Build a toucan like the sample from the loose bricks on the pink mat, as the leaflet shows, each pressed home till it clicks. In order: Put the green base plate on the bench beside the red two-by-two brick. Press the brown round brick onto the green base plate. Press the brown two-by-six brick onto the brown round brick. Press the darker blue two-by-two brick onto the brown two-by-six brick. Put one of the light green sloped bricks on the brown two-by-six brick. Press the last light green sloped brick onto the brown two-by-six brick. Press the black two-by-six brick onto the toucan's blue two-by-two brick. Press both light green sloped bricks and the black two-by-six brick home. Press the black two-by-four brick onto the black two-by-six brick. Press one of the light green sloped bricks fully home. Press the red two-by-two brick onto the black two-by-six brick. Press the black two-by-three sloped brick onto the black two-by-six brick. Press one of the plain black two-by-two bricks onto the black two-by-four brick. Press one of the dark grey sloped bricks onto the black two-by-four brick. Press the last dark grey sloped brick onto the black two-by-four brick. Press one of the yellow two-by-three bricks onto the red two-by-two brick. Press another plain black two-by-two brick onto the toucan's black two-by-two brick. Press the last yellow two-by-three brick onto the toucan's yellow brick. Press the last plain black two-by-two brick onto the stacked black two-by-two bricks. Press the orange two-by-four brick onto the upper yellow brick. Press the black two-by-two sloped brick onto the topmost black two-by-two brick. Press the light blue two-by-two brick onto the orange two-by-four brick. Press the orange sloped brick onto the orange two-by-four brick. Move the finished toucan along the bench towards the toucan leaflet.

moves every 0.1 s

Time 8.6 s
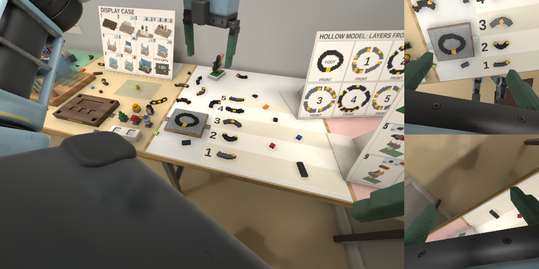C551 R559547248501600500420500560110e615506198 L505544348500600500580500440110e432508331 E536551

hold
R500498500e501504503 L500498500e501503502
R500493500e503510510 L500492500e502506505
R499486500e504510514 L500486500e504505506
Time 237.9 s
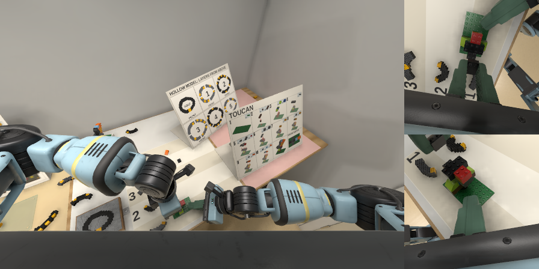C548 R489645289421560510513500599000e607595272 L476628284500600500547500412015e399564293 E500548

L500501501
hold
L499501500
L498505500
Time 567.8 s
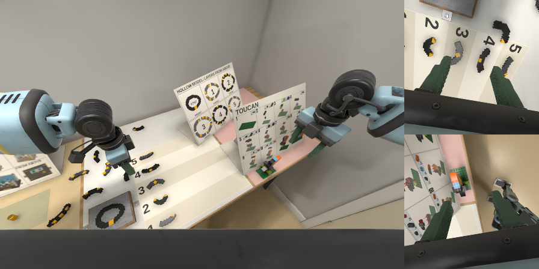C548 R584597320500600500549500413059e635550264 L438611312499600501448499585060e373537274 E500548

done
